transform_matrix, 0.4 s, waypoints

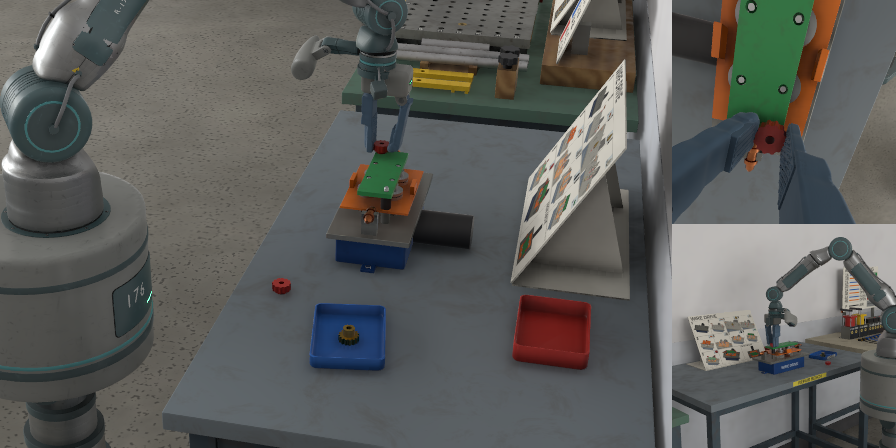R 479 349 145, 0 1 -100, -100 3 0, 26. Base. Camera 867 -1450 941, -22 86 -46, 97 25 2
matrix: -0.030 -1.000 -0.004 0.479 -1.000 0.030 0.007 0.349 -0.007 0.004 -1.000 0.145; gripper: 0.026
base: 0.000 0.000 0.000

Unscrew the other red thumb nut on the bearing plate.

matrix: 0.816 -0.579 -0.002 0.486 -0.579 -0.816 -0.004 0.338 0.001 0.004 -1.000 0.145; gripper: 0.000
